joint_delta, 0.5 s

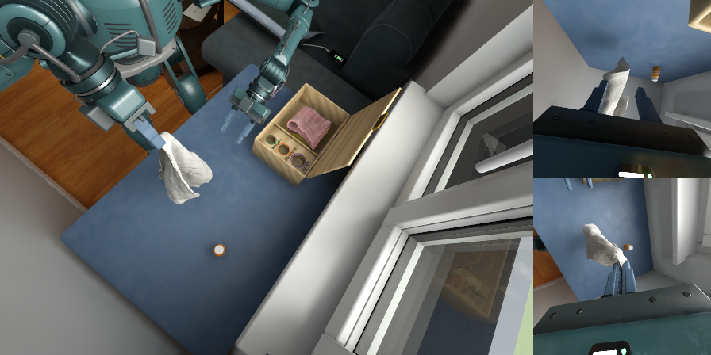R joints 108 46 -68 109 96 -99 143, 448 -162 1149, 41 17 -89, 88 17 44, 4. L joints 67 53 -76 119 94 -40 -23, 423 41 921, 17 -79 -58, 98 21 0, 50. Torso joints 336. Base. Camera 693 -198 1576, -15 33 -93, 64 75 17

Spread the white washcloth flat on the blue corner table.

R495499506501497497392496 L485488509483517522474500 B500500500
